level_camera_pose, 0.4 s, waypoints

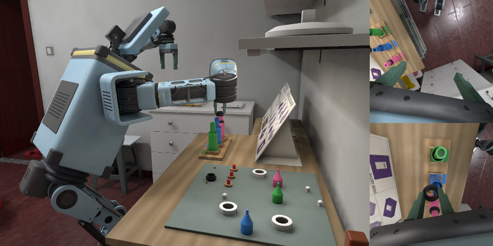R 162 277 1343, 0 100 0, -100 0 3, 30. L -88 72 1559, 0 100 0, -60 0 80, 110. Base. Camera 476, -1 24 97, 100 3 0
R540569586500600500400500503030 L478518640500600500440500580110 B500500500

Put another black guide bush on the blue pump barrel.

R537571592500600500400500503000
